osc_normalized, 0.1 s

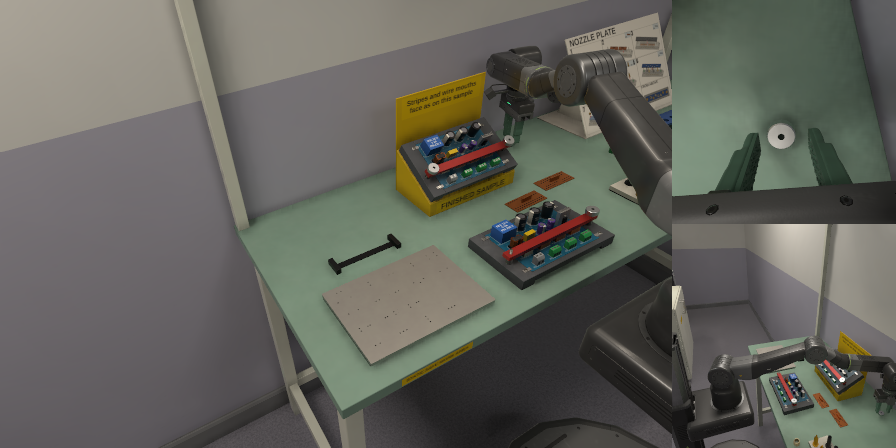R 772 -308 22, 0 0 -100, 96 -29 0, 44. Base. Camera -99 714 693, 72 -33 -61, -48 -88 -8

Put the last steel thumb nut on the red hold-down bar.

[-0.002, 0.002, -0.033, 0.000, 0.000, 0.000, 0.20, 0.000, 0.000, 0.000]
